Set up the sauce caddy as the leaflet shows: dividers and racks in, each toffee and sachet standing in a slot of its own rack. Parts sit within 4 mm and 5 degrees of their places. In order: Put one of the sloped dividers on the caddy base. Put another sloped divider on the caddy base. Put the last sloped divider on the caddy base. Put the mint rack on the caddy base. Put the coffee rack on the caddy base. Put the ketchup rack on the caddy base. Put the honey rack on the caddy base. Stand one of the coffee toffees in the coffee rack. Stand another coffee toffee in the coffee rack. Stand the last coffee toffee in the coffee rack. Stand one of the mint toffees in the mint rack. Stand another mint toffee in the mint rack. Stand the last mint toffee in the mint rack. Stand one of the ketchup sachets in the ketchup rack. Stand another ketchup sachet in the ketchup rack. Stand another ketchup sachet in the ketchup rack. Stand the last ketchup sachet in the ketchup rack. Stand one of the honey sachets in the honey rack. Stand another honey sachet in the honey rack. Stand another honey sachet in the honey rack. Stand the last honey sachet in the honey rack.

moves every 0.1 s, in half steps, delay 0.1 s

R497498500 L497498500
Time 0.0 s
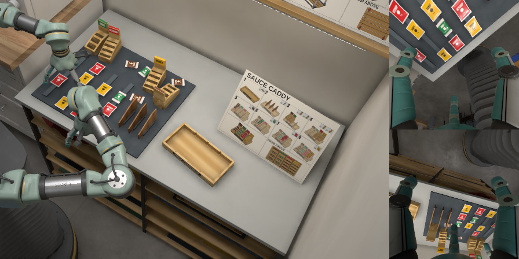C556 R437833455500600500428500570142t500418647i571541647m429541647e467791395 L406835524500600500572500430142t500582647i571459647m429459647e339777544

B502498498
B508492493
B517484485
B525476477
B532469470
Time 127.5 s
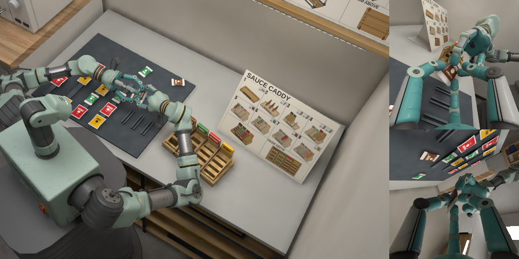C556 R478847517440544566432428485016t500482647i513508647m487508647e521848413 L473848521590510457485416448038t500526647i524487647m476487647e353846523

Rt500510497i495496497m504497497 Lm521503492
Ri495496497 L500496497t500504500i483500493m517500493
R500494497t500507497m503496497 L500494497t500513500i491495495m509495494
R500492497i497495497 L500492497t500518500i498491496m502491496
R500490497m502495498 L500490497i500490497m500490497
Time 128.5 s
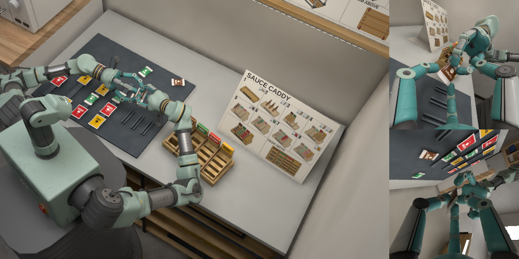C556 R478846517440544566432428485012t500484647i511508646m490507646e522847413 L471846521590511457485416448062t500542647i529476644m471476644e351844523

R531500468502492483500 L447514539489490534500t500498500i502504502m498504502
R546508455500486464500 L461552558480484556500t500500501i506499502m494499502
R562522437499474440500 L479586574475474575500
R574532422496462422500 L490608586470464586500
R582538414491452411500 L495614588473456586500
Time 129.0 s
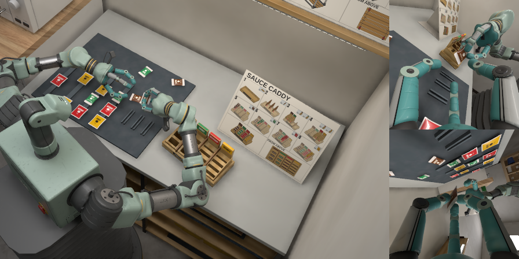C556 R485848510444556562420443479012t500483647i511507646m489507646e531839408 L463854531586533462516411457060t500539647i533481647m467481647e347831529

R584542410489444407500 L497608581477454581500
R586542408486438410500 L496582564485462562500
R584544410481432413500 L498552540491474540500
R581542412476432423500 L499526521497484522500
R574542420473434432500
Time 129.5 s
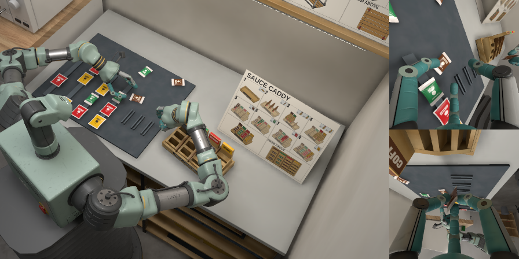C556 R502858493469587538415492448012t500483647i511507646m489507646e541817404 L463873545572565475561424477062t500539647i534481647m466481647e355827534

R556538439476450450500
R538532461484466467500
R518524478 L500496497500500500500
R507516489
hold
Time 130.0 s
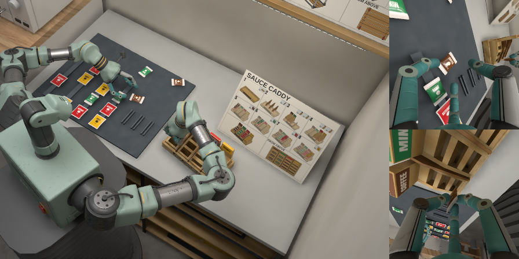C556 R512866482487597519432505427012t500483647i511507646m489507646e543809404 L463874546570567477564426479062t500539647i534481647m466481647e355827534

hold
hold
hold
R497500500497500502500 L505506494
R494500502496500505500 L511516491
R492504503495502506500 L521532488
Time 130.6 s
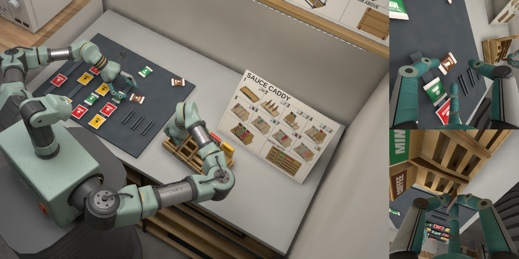C556 R511867482487597518432505426012t500483647i511507646m489507646e543810405 L463874546570567477564426479062t500539647i534481647m466481647e356828534

R491508502496502508500 L527542486
R493516501 L532546486
R498522497 L527540486499500498500
R502520493500500500500 L520526490
R507514489498500497500t500508496m499496499 L509514493t500495500i496502500m504502500
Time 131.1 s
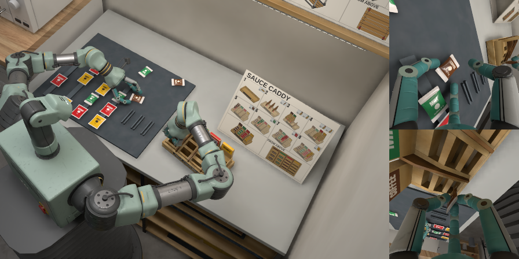C556 R510870483483597516432500427012t500483647i511507646m489507646e542812406 L468882544571567477564426479062t500539647i534481647m466481647e361833533

R502510493491500489500 L504508495500500500500t500488500i489506500m511506500
R497510500481500479500 L502508496t500488500i489505500
R489512509476500473500 L500508497t500496499i494502499m505502499
R487516513476500473500 Lt500489496i486507494m514507494
R487518510484500479500 Lt500483493i478511489m523511489
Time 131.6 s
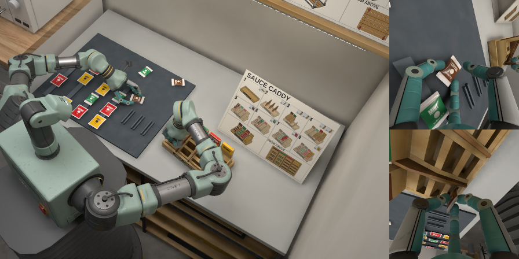C556 R510873483493599507432500427012t500483647i511507646m489507645e539809414 L469884543571567476563425479041t500528646i526487646m474487646e361834533

R491518505490500487500 Lt500481492i474512487m526512487
R494514499 Lt500489495i475509488m524510488
Lt500499500i479504492m520505492
Lt500516508i499492503m502492503
Li499491503m502490503
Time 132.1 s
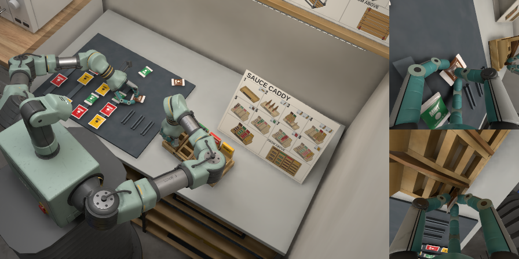C556 R509876484500600501432501427012t500483647i511507646m489507645e537808419 L469885543571567476563426479024t500510640i524496644m476495644e362834533

Li498490503m503491503
Li496494501m504494501
Li495493500m505494500
Li494494499
Rt500506498i500497500m500497500 Li494494499m506495499
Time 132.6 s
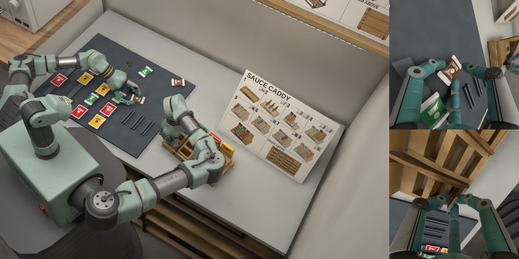C556 R509876484500600501432501427012t500483647i511507646m489507645e537808419 L469884543571566476563425479038t500525647i525488648m475487648e362834533

R500500497502500499500t500502499i500499500m500499500 Li493494499m507495499
R502500499503500498500t500499500i501500500m499500500
R502500499505500496500t500498500i502501500m498501500 Li492495498m508495498
R502500499505498496500t500501500i499498501m497500501 Lm509495498
R502500499t500504499i498497499m502497500 Li491495498
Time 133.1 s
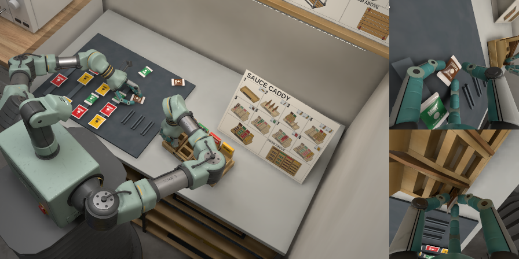C556 R509876484502600503432504427015t500482647i512508646m488508646e537808418 L469884543571566476563425479039t500525647i525487647m475487648e362834533

Rt500506498i495495497m505495498 Lm510496498
R500498497502498499500 Li490495498
R500498497500496500500t500506498 Lm511496497
R500498497500492500500i497497499 Li489496497
R500498497500488500500 Lm512496497
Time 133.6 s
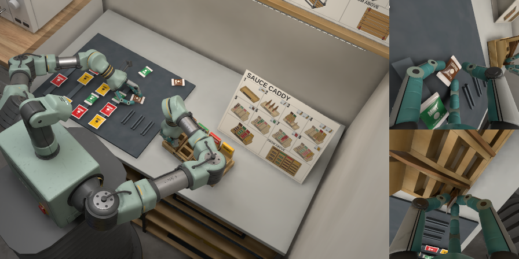C556 R509876484502600504434505425010t500483647i509507645m491507645e537808418 L469884543571566476563425479038t500525647i525487647m475487647e362834533

R500498497500484500500 Li488496497m512497497
R499498498500484500500t500504499m502497499 Lm513497497
R499496498500488500500t500501499i500499499m501499499 Li487496497
R499494498t500499500i501500500m499500500 Lm514497497
Rt500498500i502501500m498501500 Li486497497m514497496
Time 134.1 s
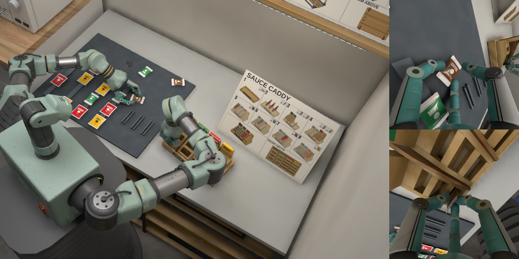C556 R509876484502600504441505420011t500482647i509508645m491507645e537807418 L469884543571566476563425479038t500525647i525487647m475487647e362834533

Rt500497500i504502500m496502500 Lm515497496
Li485497497
Rm497501500 Li485497496m516498496
Rt500501500i504501501m497501501 Li484497496
Ri504500501m497501501
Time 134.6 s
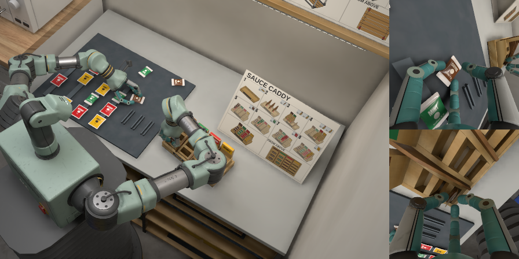C556 R509875484502600504441505419019t500479647i513510645m487509645e537807418 L469884543571566476563425479038t500525647i524487647m475486647e362834533

Rm497500501 Lm517498495
R500498497500506500500 Li483497495
R499500496502512499500i502500501m498500501 Lm518499495
R499500496502516499500 Li482497495
R498502497502518499500t500505499i497498500m503498500 Lm519499495
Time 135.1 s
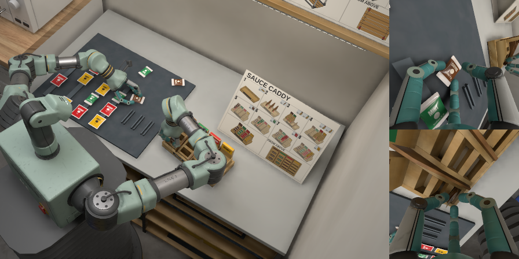C556 R509876484503600504437505422022t500481647i516509647m484510647e537807418 L469884543571566476563425479038t500525647i524487647m475487647e362834533

R498500497t500506499i496498500m504497500 Li482498494m519499494
R498498497500506500500t500506500i495498500m505497500 Li481498494m520499494
Rt500500501i496498500m504497500
R500496497500498500500t500502499i497498498m503498498 Li480498494
R500498497500492500500t500505497i495496497m506496496 Lm521499493
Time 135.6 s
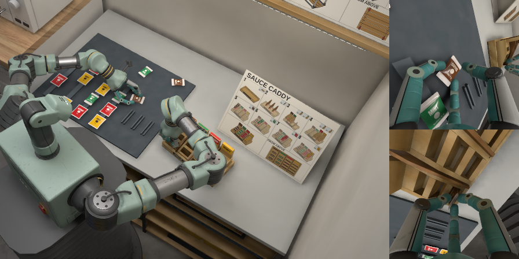C556 R509876484503600504434505425013t500484647i512507647m488507647e537808418 L469884543571566476563425479038t500525647i524487647m476487647e362834533

R500498497500488500500i497497497 Li480498493
R500498497500484500500t500507497i495496497m505496497 Li479498493
R500496497500484500500t500505498i497497498m503497498 Lm522500493
R500494497500488500500t500501500i499499500m501499500
Rt500499500i502500500m498500500 Li478498493m523500492
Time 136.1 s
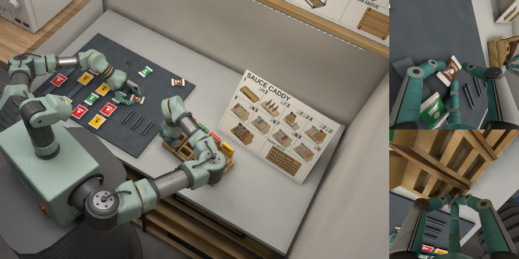C556 R509875484503600505441505420009t500485647i509507645m491507645e537807418 L469884543571566476563425479038t500525647i524487647m476487647e362834533

R500494497t500497500i503501501m497501501 Li478498492
Rt500496499i505502500m496502500
Rm496502500 Li477499492m524500492
Rt500498500i504501500m496502500 Lm524500491
Ri503501501m497501501
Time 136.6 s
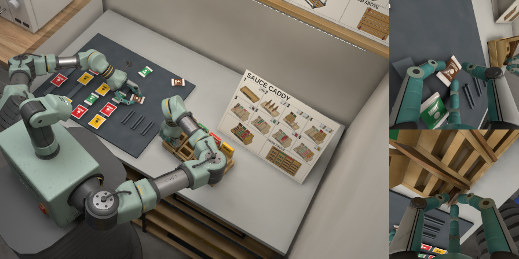C556 R509875484503600504441505419018t500481646i514509645m487509645e537807418 L469884543571566476563425479038t500525647i524487647m476487647e362834533

Rm497501501 Li476499492m525500491
R499494498i502501501 L498500497i476499491
R499474498 L498490497
R497448500500498500500t500497500i504502500m497502500 L498478497i475499491m526501490
R491426507506494505500 L499454493499504496500
R479412522514486512500 L503430485496510488500
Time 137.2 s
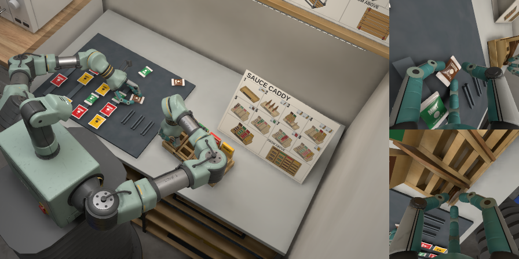C556 R509871484503600504442505419025t500479647i518511646m483510646e538803418 L469883543571567476563425479039t500525647i524485647m476485647e361833533

R457408546527472525500 L510414467488520469500i474502490
R438404571541456534500e500512497 L515406448482530451500i473503489m526504489
R422402588553446540500 L520404434476538433500i473504489
R415402599563444542500 L522402427474540421500m527504489
R415404599568446539500 L522402424474540417500i473505489
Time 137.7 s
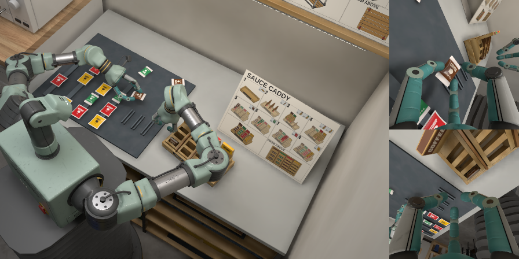C556 R499853496482595525460516410029t500478647i520512646m481511646e538804418 L471866535580544458539410479039t500525647i524484647m476485647e360837531

R421412591567452534500 L522406427474534417500i472505488m527505488
R440432569552464525500 L518422441479526430500i472506488
R460454543536478517500 L514444456484518449500
R479474522 L508466474491510469500i471507487m528506488
R491486507511496504500
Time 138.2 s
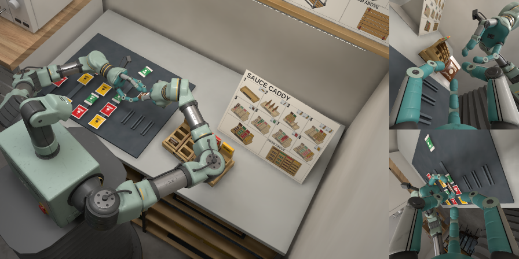C556 R485839512456576547480543412029t500478647i520512646m481511646e535812420 L475850523579499439491401491039t500525647i524484647m476485647e366849525

Li471508486m528506487
Li470508486
Lm529506487
R500498497 Lm529506487
Li469507486
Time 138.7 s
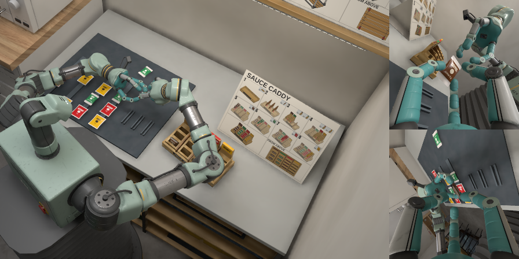C556 R485838513454574549480545413029t500478647i520512646m481511646e535812420 L475849522578494438487401492037t500525647i524487647m476486647e367850524

hold
R497502500498498501500 Lm530507486
R492510506497496502500 Li469506485
R485522514495494504500
R476536521496494505500 Li468505485
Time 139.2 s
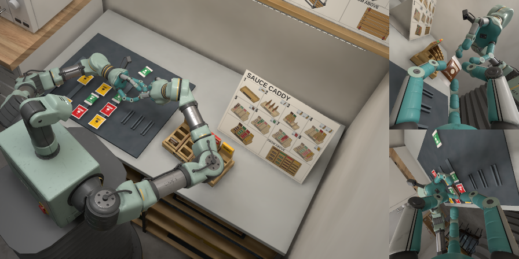C556 R484839514453574548481544412029t500478647i520512646m481511646e534813421 L475849522578494438487401492037t500525647i524488647m476487647e367850524

R474542525 Lm531506486
R473540524 Lm531506485
R478530517t500505500i497498500m503498500 Lm532506485
R486516508500500500500 Li468504485
Rt500505500i497498500 Li467504485
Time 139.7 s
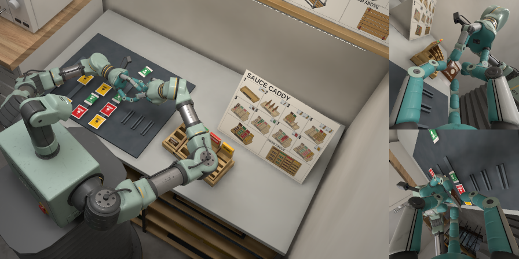C556 R480847519451574546482543411026t500480647i519511646m482511646e530817426 L475849522578494438487401492037t500525647i524488647m476487647e367850524

Rt500505500i497498500m503498500
Rt500505500i497498500m503498500 Lm533506485
Rt500505500i497498500m503498500 Li467504484m533506484
Rt500500499i496498500m504498500
Rt500499499i501500500m504498500 Li466504484m534506484
